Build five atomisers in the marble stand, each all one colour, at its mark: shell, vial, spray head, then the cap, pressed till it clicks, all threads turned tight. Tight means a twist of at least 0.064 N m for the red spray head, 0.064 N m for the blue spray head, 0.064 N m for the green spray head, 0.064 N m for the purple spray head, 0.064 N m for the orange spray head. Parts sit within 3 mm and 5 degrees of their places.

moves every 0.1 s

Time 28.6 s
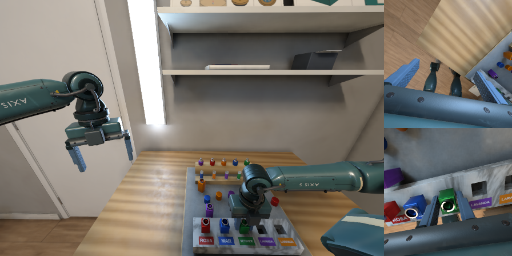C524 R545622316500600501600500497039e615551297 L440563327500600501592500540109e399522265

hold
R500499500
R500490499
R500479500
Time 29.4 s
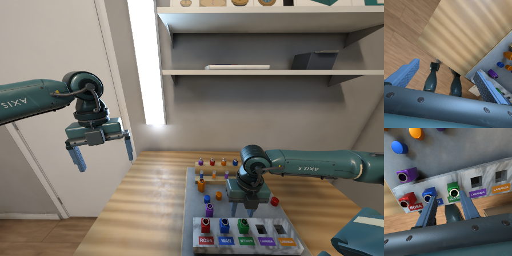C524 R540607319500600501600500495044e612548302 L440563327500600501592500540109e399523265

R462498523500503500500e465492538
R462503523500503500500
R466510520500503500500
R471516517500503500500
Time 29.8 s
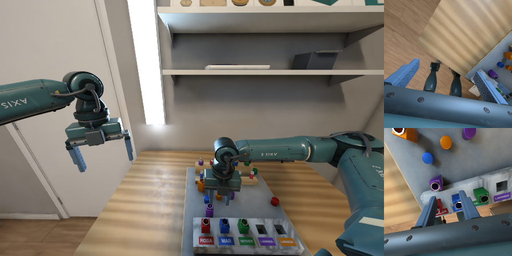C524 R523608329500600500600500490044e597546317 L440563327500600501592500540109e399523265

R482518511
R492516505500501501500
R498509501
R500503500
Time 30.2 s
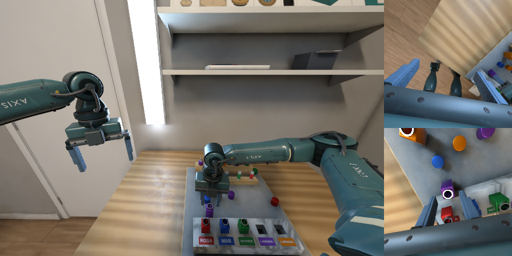C524 R518615332500600500599500488044e591549321 L440563327500600501592500540109e399522265

hold
R500500500
R500501500
R500505500500501500500
R500511500
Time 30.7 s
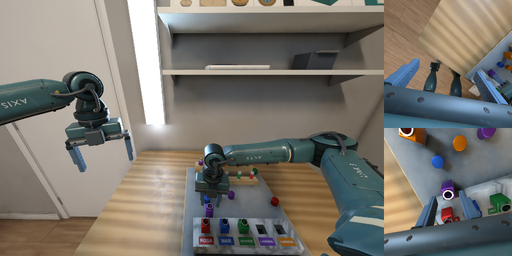C524 R518616332499600500599501487044e591549321 L440563327500600501592500540109e399523265

R500518500500501500500
R501522500500502500500
R501518500
R500511500
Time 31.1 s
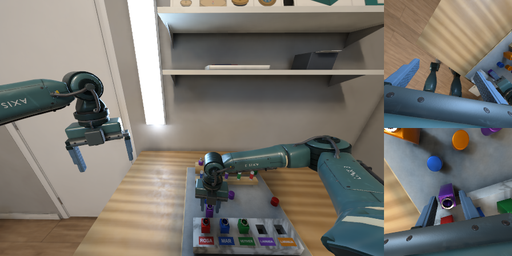C524 R518624332500600500599500485044e590552321 L440563327500600501592500540109e399523265

R500505500
hold
hold
R500500500501500500477
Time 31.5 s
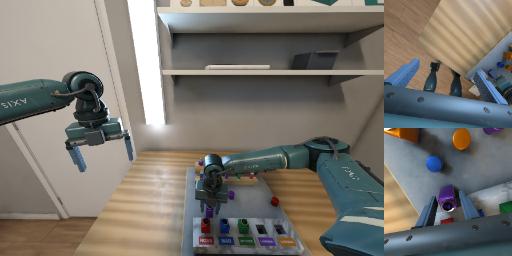C524 R518625333500600500599500485044e590553321 L440563327500600501592500540109e399523265

hold
hold
hold
hold
hold
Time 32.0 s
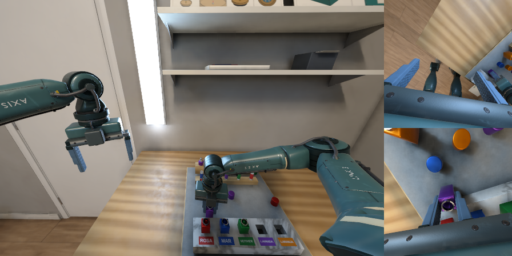C524 R518625332500600501599501485027e590553321 L440563327500600501592500540109e399523265

R500498500
R501488500500499500500
R502476499
R509465497500498500500e512485494
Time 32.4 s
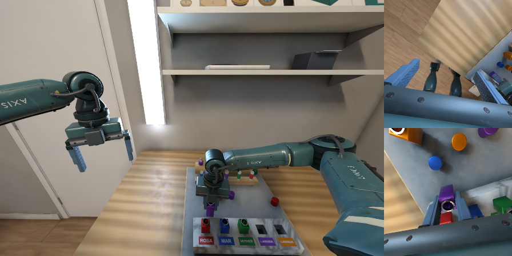C524 R519618332499600501599501487027e592551320 L440563327500600501592500540109e399523265

R518459494499497499500e520483487
R529463489e528487479
R538473485500498500500
R543483483500497500500
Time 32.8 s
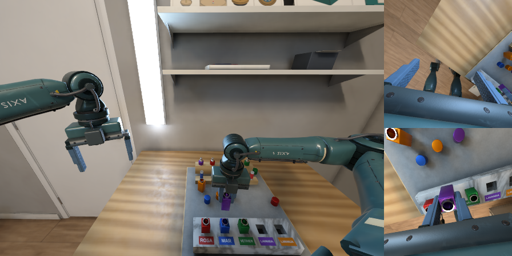C524 R533603327499600501600501491027e604545311 L440563327500600501592500540109e399522265

R546491482500497499500
R547499482500497499500
R547505483499497500500
R540515485499498500500
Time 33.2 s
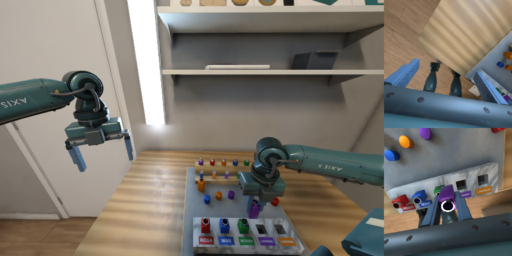C524 R554604319499600501600501495027e620549289 L440563327500600501592500540109e399522265

R531523487500498499500
R519524492500498499500
R508520497
R502512500500499500500
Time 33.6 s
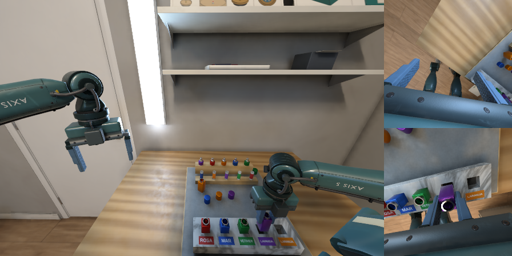C524 R561614316500600500600500498027e625550277 L440563327500600501592500540109e399522265

hold
R500500500
hold
hold
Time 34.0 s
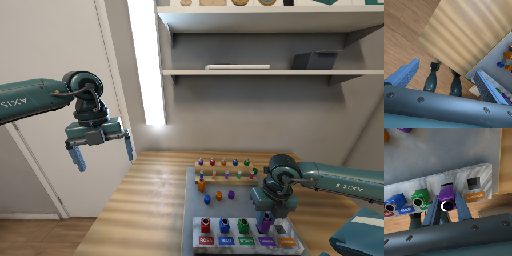C524 R561614316500600501600500498027e625550277 L440563327500600501592500540109e399522265

R500502500
R500504500501500500500
R500507500
R500509500
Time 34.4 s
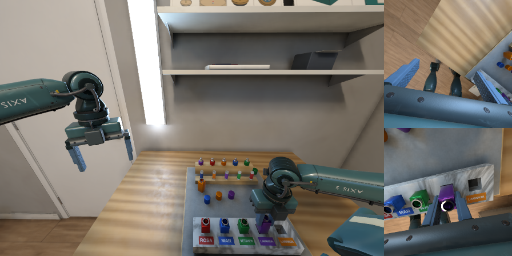C524 R561616316500600501600500498027e625550277 L440563327500600501592500540109e399522265

R500511500
R500511500
R500510500
R500508500
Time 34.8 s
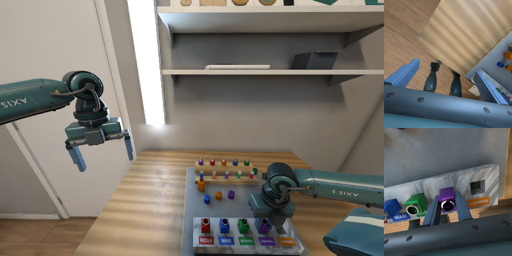C524 R561621316500600501600500498027e624550279 L440563327500600501592500540109e399522265

R500505500
R500503500
hold
hold
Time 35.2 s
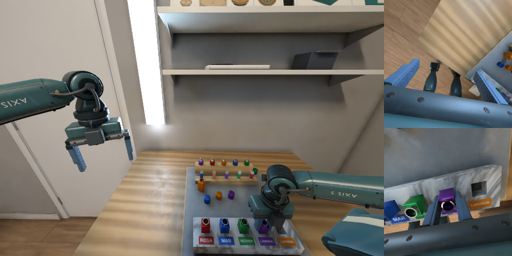C524 R561622316500600501600500498027e624550279 L440563327500600501592500540109e399522265

R500500500500501500517
hold
hold
hold
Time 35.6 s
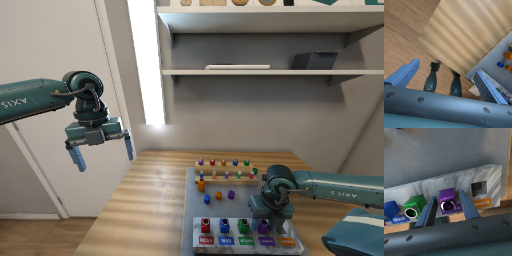C524 R561622316500600501600500497044e624550279 L440563327500600501592500540109e399522265

R500499500
R500489500
R499477501
R495467505500503500500
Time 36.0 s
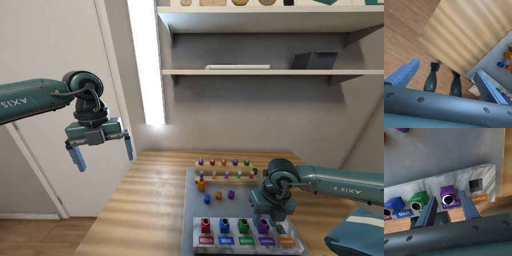C524 R560615316500600501600500497044e624549278 L440563327500600501592500540109e399522265

R489463511500507500500
R479475522500510500500
R470490531500511500500
R465498534500512500500
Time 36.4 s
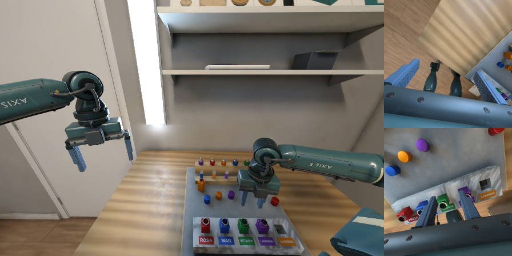C524 R550606327500600501598500481044e619549291 L440563327500600501592500540109e399522265

R465500535500512500500e469492546 Le500499500
R466500534500512500500
R465499535500512500500
R465501534500511501500
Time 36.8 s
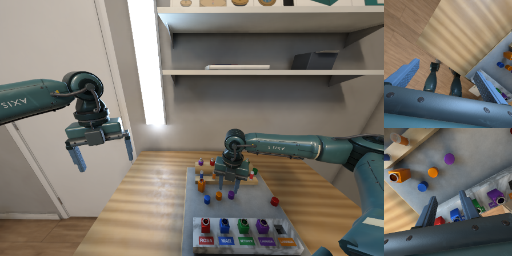C524 R534606342500600500593500464044e604546310 L440563327500600501592500540109e399522265

R466500535500511501500
R466501535500512500500
R466503534501512500500
R469509531501511501500e464499519
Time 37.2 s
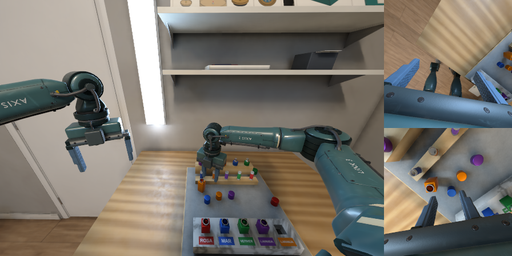C524 R519607358500600500585500447044e588546323 L440563327500600501592500540109e399522265

R474515526501509501500e468502515
R484518517501507500500
R493518508500505500500
R498511502500503501500
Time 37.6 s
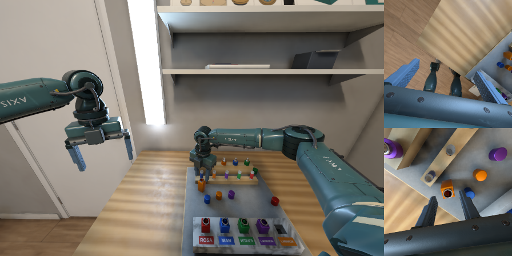C524 R513614364500600500579500439044e577547327 L440563327500600501592500540109e399522265

hold
hold
hold
R501506500500499500500e499497501
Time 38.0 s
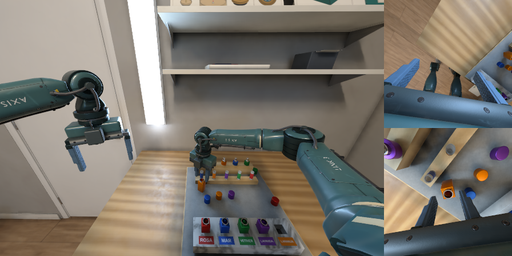C524 R513615364499600500579501439044e578548327 L440563327500600501592500540109e399522265

R501512500500498500500e497501501
R500519500
R500522500500499500500
R500517500
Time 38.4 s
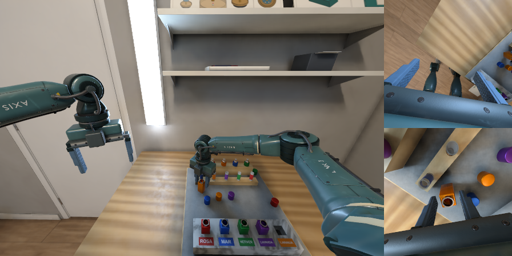C524 R513624364499600500580500440044e577551327 L440564327500600501592500540109e399523265

R500511500
R500505500
R500502500
hold
hold
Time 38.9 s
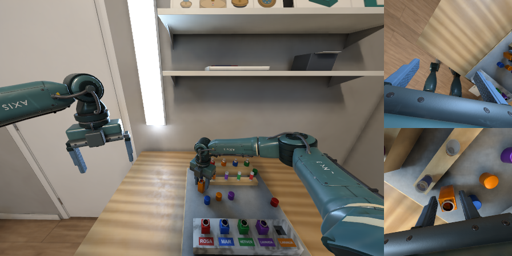C524 R513626364499600500580501440044e576553328 L440564327500600501592500540109e399523265

R500500500500500500477
hold
hold
hold
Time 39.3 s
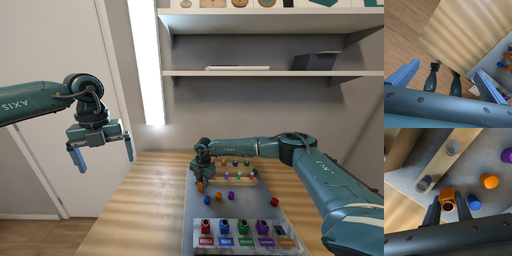C524 R513626364499600500580501440028e576553328 L440564327500600501592500540109e399523265

hold
hold
R500498500
R501488499500498500500
R504477497500496500500
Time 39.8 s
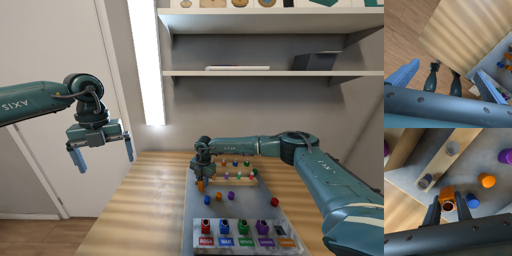C524 R514623364499600500581501442027e577552327 L440564327500600501592500540109e399523264

R513469491500494500500
R523467483500492500500
R530471477500491500500
R535478474500491499500
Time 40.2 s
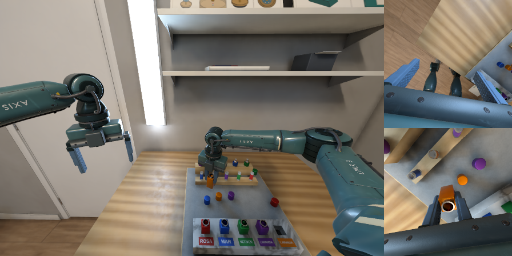C524 R524610356499600501588501452027e588547322 L440564327500600501592500540109e399523265

R538484472499491499500
R539488471499491500500
R539491470499491500500
R539493470499491500500
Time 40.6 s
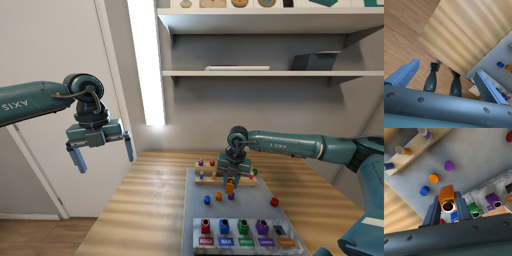C524 R541605343499600501594501465027e606546309 L440564327500600501592500540109e399523265

R540495470500491499500
R540496470500491499500
R540497470499491500500
R540499470499491500500
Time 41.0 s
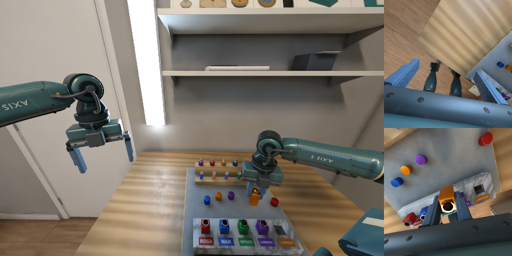C524 R559603329499600501598501479027e620549289 L440564327500600501592500540109e399523265

R540501470500491499500e520510446
R538505471500491499500e516511446
R531515476499491500500e510508454
R524524482499492500500e505503465
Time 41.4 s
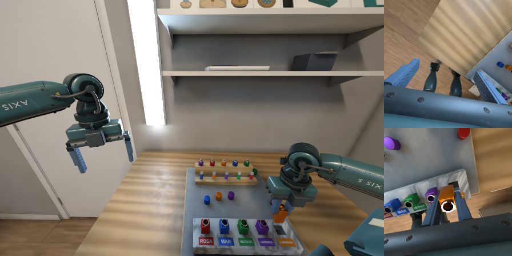C524 R573606318500600501600500491027e627553266 L440564327500600501592500540109e399523265

R513525490500494500500e502501480
R505521496500496500500
R501511500500498500500
R500503501
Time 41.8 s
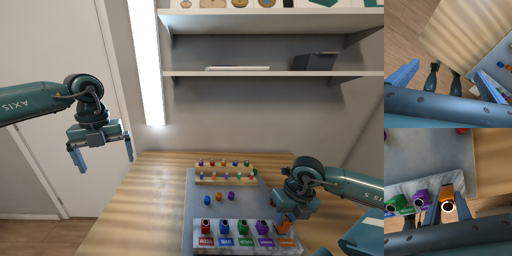C524 R577615315500600500600500498027e628553261 L440564327500600501592500540109e399523265

hold
hold
R500502500
R500504500
R500507500
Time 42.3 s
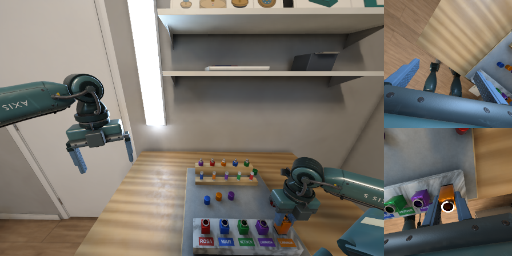C524 R577617315500600500600500498027e628552261 L440564327500600501592500540109e399523265

R500509500
R500510500
R500511500501500500500
R500511500
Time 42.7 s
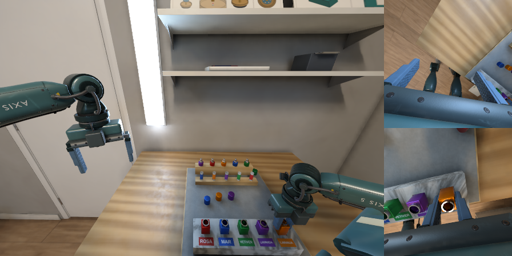C524 R577622315500600501600500498027e628552262 L440564327500600501592500540109e399523265

R500508500
R500505500
R500503500
hold
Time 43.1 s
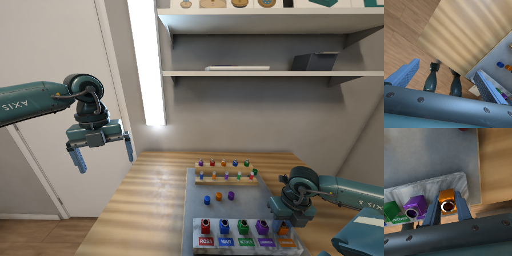C524 R577624316500600501600500498027e628551263 L440564327500600501592500540109e399523265

hold
R500501500500500500512
hold
hold
hold
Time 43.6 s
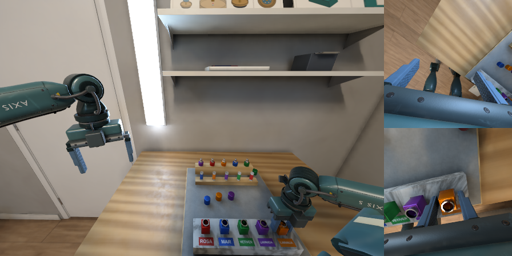C524 R577624315500600501600500498039e628551263 L440564327500600501592500540109e399523265

R500498500
R500493500
R500487500
R500481500e500504495
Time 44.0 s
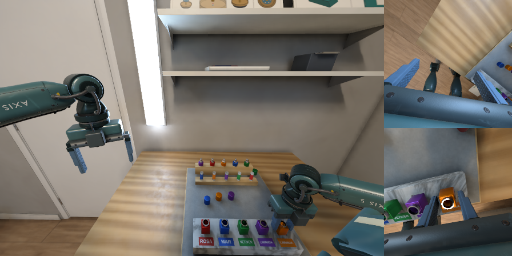C524 R577621315500600501600500498039e628551262 L440564327500600501592500540109e399523265

R500478503e499505499
R500482520e497501517
R501489539e495498533
R501494549e491497542
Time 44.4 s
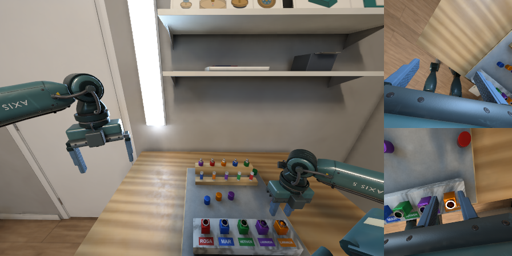C524 R577613324500600501600500498039e627552268 L440564327500600501592500540109e399523265

R500497552
R500498553500500500500
R501498554
R501499553
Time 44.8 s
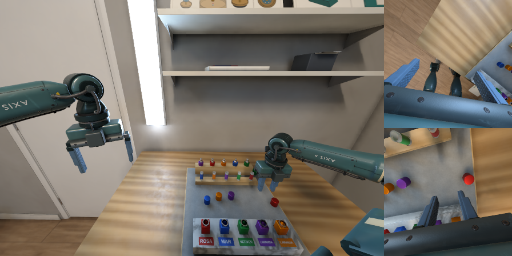C524 R577612348499600500600501498039e621549287 L440564327500600501592500540109e399523265

R501500552
R501501550
R501502545
R501505533
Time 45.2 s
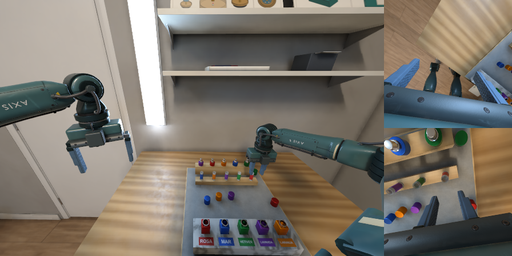C524 R578612367499600500600501498039e611548303 L440564327500600501592500540109e399523265

R500508520e486498515
R501507509
R501503503
hold
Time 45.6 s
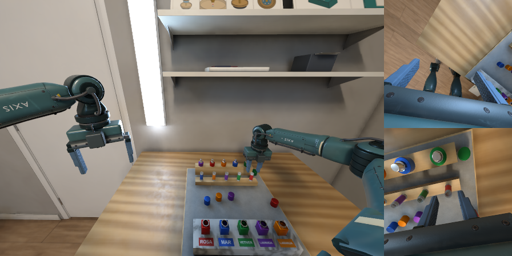C524 R578615375499600501600501498039e608548307 L440565327500600501592500540109e398523265

hold
R500505500
R501511500
R501512500
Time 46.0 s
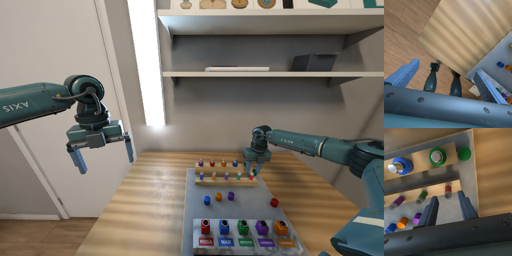C524 R578617375499600501600501498039e607549307 L440565327500600501592500540109e398523265

R500510500
R500505500
hold
hold
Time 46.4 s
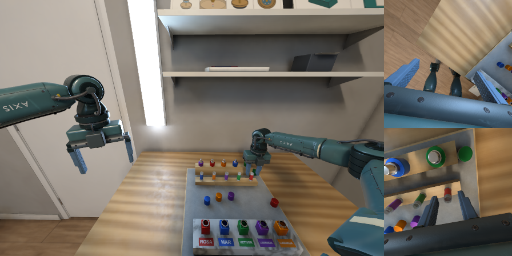C524 R578620375499600501600501498039e607549307 L440565327500600501592500540109e398523265

R500500500500500500470
hold
hold
hold
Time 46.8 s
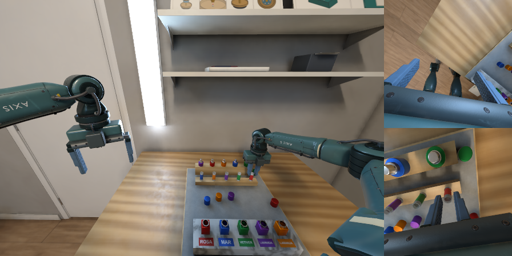C524 R578620375499600501600501498019e607549307 L440565327500600501592500540109e398523265

hold
hold
R500496500
R500489500
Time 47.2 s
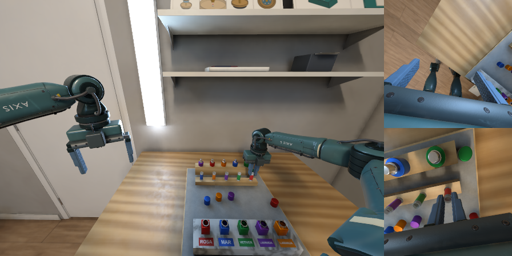C524 R578619375499600501600501498015e607549307 L440565327500600501592500540109e398523265

R500481500
R500476500
R494474495
R483473486
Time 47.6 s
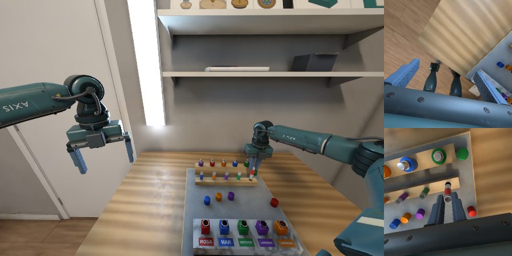C524 R577609374499600501600501498015e608547306 L440565327500600501592500540109e398523265

R473478476
R467484470
R465490468499500500500
R464493467
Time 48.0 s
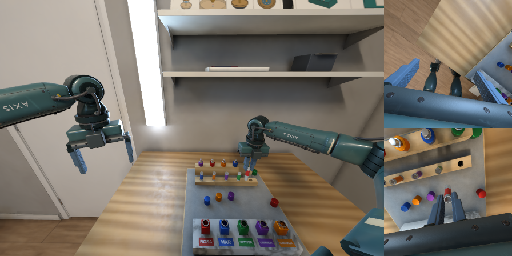C524 R564602362500600501600500498015e611547304 L440565327500600501592500540109e398523265

R463495467
R463497467e495495504
R463498466e493493507
R463497466
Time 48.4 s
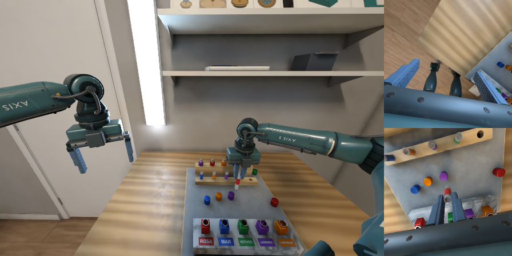C524 R547599348500600501600500498015e609544305 L440564327500600501592500540109e399523265

R463498467
R463499467
R463499467
R463500467
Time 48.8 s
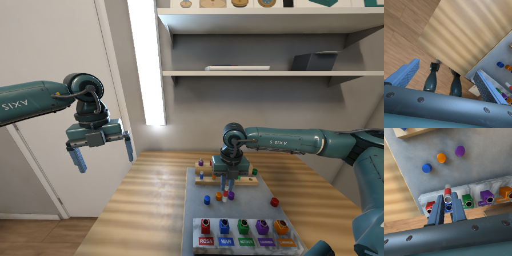C524 R530598333500600501600500498015e602542312 L440564327500600501592500540109e399523265

R465500467
R467500470e472492519
R473500475e474493516
R479500481e480496512
